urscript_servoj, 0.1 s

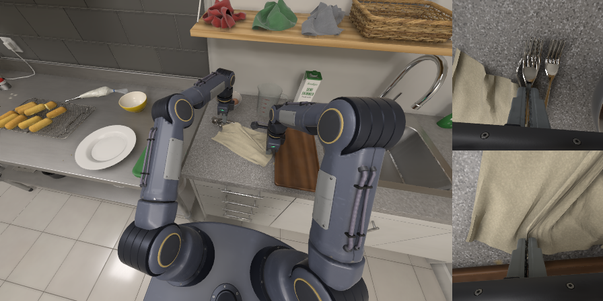R joints -30 48 -22 86 -4 52 106, 520 -89 22, 0 0 -100, 100 0 0, 2. L joints -4 65 12 41 -31 80 -74, 663 146 46, -1 0 -100, 100 0 -1, 5. Torso joints 541. Base. Head 11 54. Camera 47 15 635, 58 12 -81, 20 -98 0
servoj([-0.5232, 0.8429, -0.3880, 1.5067, -0.0624, 0.9154, 1.8540]) # right
rq_move(250) # right
servoj([-0.0706, 1.1309, 0.2010, 0.7083, -0.5340, 1.4031, -1.2874]) # left
rq_move(244) # left
set_torso([0.541])
set_base([0.000, 0.000, 0.0000])
set_head([0.1986, 0.9366])

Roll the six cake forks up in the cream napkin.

servoj([-0.5234, 0.8436, -0.3889, 1.5070, -0.0635, 0.9185, 1.8538]) # right
rq_move(255) # right
servoj([-0.0708, 1.1509, 0.1991, 0.6833, -0.5360, 1.4014, -1.2923]) # left
rq_move(250) # left
set_base([0.000, 0.000, 0.0001])
